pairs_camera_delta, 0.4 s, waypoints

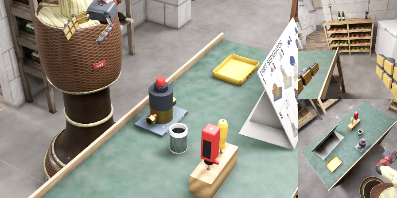R -230 -205 1694, -44 74 -50, -87 -23 44, 128. Camera 1102, -3 -81 -58

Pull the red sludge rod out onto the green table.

position x=+93 y=+23 z=+2 rotation rx=+4.8 ry=-8.0 rz=-6.5 grip=-55
